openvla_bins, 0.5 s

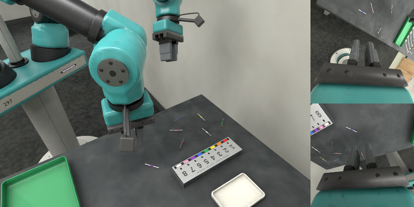R -50 74 477, 6 77 64, -95 23 -19, 17. L 43 -146 670, 3 100 6, -64 6 -77, 17. Camera 467, -6 -77 -64

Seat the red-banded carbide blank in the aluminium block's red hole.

180 129 152 130 187 176 46 138 165 93 59 138 136 47
